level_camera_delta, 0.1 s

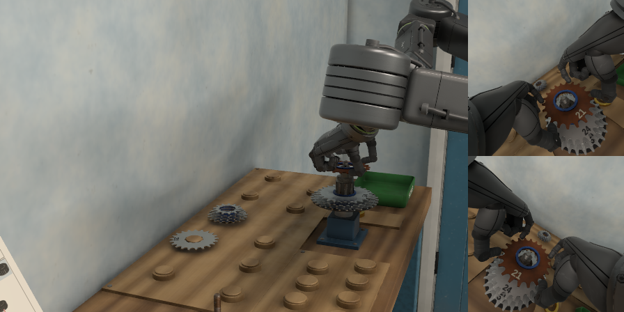R 217 366 1185, -10 97 -24, -93 -1 37, 27, tips 9 13 90, 13 69 92, 5 37 58, -8 34 52, -18 33 47. L 184 365 1119, 13 96 23, 84 1 -54, 27, tips 14 -12 91, 13 -67 91, 5 -37 62, -8 -34 55, -18 -33 50. Base. Camera 498, 0 28 96, 100 1 0

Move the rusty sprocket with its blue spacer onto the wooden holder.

R489472502500500500485t504503500i501494499m500500500r500501499l500500500 L490473507500500500497t505498499i501503499m500500500r500500499l500500499 B500500500
